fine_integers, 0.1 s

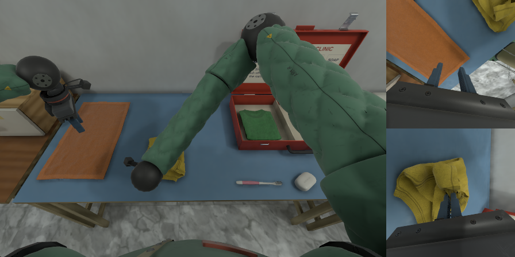R 491 138 74, 71 0 -71, 71 0 71, 4. L 537 416 222, 0 1 -100, -86 -50 0, 38. Base. Head 0 50. Camera 138 7 684, 64 0 -77, 0 -100 1
49063,13845,7426,17588,17590,7277,411,53678,41571,22247,-27204,15641,69,3846,0,0,0,-8,8710

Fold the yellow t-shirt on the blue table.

48363,13734,6098,17592,17605,7248,619,53677,41555,22248,-27202,15642,69,3846,0,1,2,-10,8708
